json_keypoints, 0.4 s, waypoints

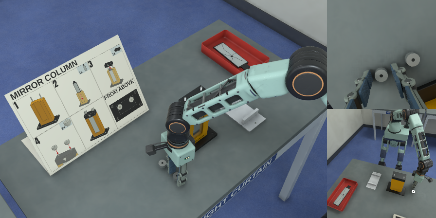R 559 298 26, 1 0 -100, 98 -21 1, 42. Base. Camera 85 799 1128, 48 -45 -75, -69 -73 0
{"arm": {"points": [558.1, 298.2, 145.7, 528.6, 304.7, 25.5, 589.0, 291.4, 25.9]}, "base": [0.0, 0.0, 0.000]}

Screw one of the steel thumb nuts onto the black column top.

{"arm": {"points": [557.9, 298.0, 145.9, 548.9, 300.0, 25.9, 568.4, 295.7, 26.0]}}
